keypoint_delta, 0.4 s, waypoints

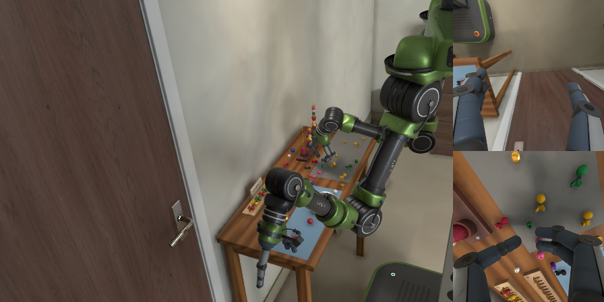R 276 1030 1558, 0 100 0, 61 0 -79, 20, tips 0 -19 130, 12 18 131, -12 18 131. L 10 844 794, 0 100 0, -64 0 -77, 126, tips 0 75 145, 12 -74 147, -12 -74 147. Base. Camera 1880, -8 51 86, 99 15 0

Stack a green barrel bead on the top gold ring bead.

R500550497496500504502501497t500500500i500500500m500500500 L500500500500500500500500500 B500500500
